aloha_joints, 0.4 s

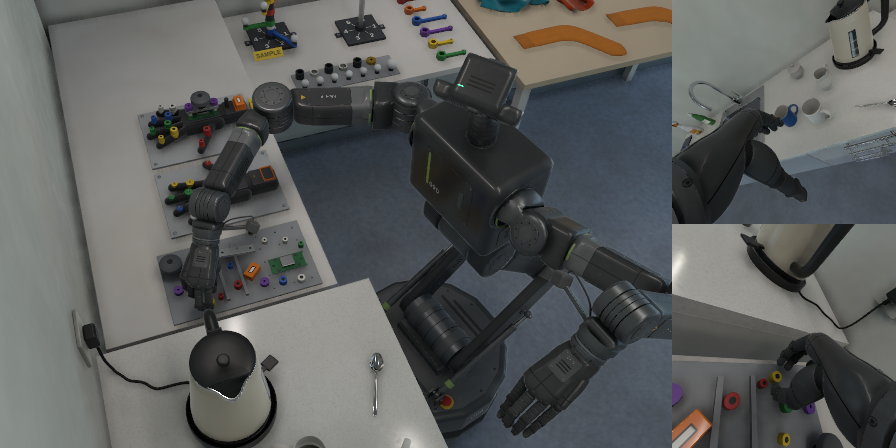R joints 94 36 -97 71 102 -43 -16, 639 -142 886, 4 5 -100, 69 72 7, 31, tips 15 24 124, 24 70 125, 6 70 125, -10 41 66, -21 39 60. L joints 33 106 11 95 105 -90 8, 352 504 1200, 0 0 -100, -100 0 0, 96, tips 15 12 123, 21 -106 124, 4 -106 125, -13 -107 122, -28 -104 102. Torso joints 242. Base. Camera 914 705 2250, -37 -50 -78, -83 55 4
[0.572, 1.841, 0.196, 1.652, 1.840, -1.578, 0.131, 1.00, 0.015, 0.012, 0.123, 0.021, -0.106, 0.124, 0.004, -0.106, 0.125, -0.013, -0.107, 0.122, -0.028, -0.104, 0.102, 1.644, 0.620, -1.695, 1.244, 1.781, -0.746, -0.271, 0.32, 0.015, 0.024, 0.124, 0.024, 0.070, 0.125, 0.006, 0.070, 0.125, -0.010, 0.041, 0.066, -0.021, 0.039, 0.060, 0.242, 0.000, 0.000, 0.000]

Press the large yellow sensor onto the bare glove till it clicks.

[0.572, 1.841, 0.196, 1.652, 1.840, -1.578, 0.131, 1.00, 0.015, 0.012, 0.123, 0.021, -0.106, 0.124, 0.004, -0.106, 0.125, -0.013, -0.107, 0.122, -0.028, -0.104, 0.102, 1.622, 0.616, -1.694, 1.239, 1.773, -0.730, -0.277, 0.33, 0.015, 0.023, 0.125, 0.024, 0.070, 0.125, 0.006, 0.070, 0.125, -0.010, 0.041, 0.066, -0.021, 0.039, 0.059, 0.242, 0.000, 0.000, 0.000]
